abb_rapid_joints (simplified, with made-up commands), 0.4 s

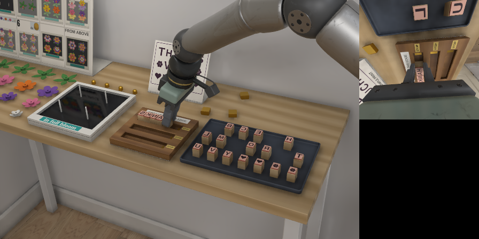R joints 6 53 -16 73 26 41 -32, 719 -171 40, 29 0 -96, 0 100 0, 21. Torso joints 471. Base. Camera 205 720 705, 40 -74 -55, -89 -45 -4
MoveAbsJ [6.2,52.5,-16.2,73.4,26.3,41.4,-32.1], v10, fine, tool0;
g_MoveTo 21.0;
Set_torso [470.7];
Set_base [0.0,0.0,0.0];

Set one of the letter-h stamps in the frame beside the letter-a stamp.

MoveAbsJ [6.3,53.0,-16.1,73.0,26.3,41.2,-32.1], v20, fine, tool0;
g_MoveTo 0.0;
Set_base [0.0,0.1,0.0];
